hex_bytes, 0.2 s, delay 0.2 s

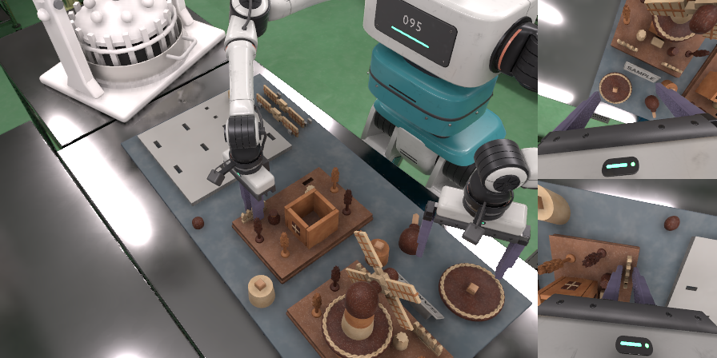R -91 945 695, 0 100 -1, -60 1 80, 23. L 300 816 475, 1 100 0, -93 1 36, 128. Base. Camera 997, -5 77 64, 100 6 0

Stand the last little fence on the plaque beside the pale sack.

79D8BD6A87F67E9771BD8800800800800800800000800800800
